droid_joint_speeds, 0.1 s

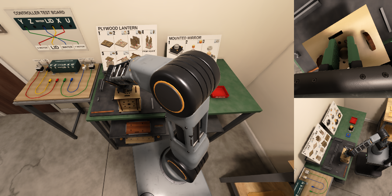R joints -33 12 114 -37 44 86, 473 172 187, 43 -22 -87, -47 -88 -1, 18. Torso joints 520. Camera 12 152 679, 59 -12 -80, -20 -98 0

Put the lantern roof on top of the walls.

[0.00, 0.02, 0.03, -0.04, -0.05, 0.05, 1.00, 0.000]
